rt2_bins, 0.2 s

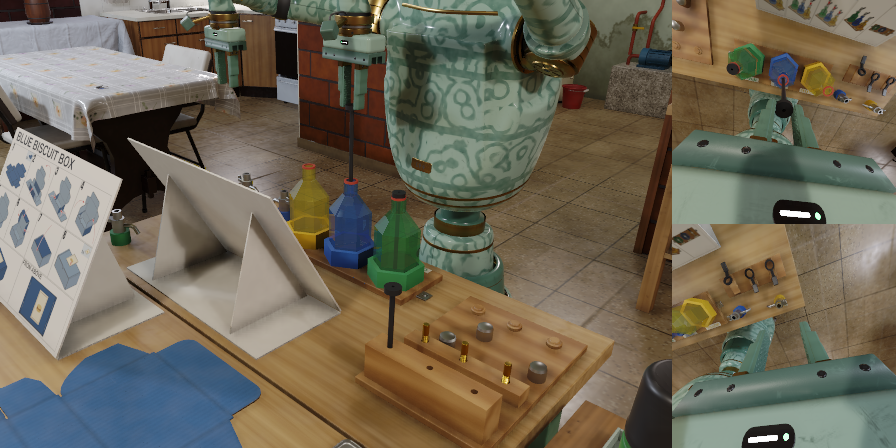R 397 -409 308, 0 0 -100, 1 -100 0, 43. L 385 32 337, 1 0 -100, 12 -99 0, 23. Base. Camera 1096 867 590, -57 -71 -42, -78 63 1

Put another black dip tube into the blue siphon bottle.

0 128 128 128 128 128 128 154 128 128 116 128 128 128 254 128 128 128
